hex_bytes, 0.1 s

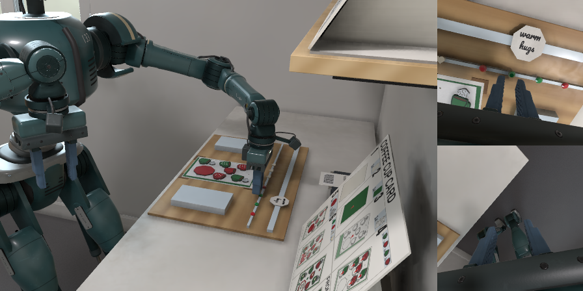R -281 368 695, -1 100 0, -78 -1 -63, 45. L 120 548 1002, 0 100 0, -29 0 -96, 19. Base. Camera 588, 1 39 92, 100 -3 0

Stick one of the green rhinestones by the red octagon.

80080080080080080097280780281F800800800D38800800800
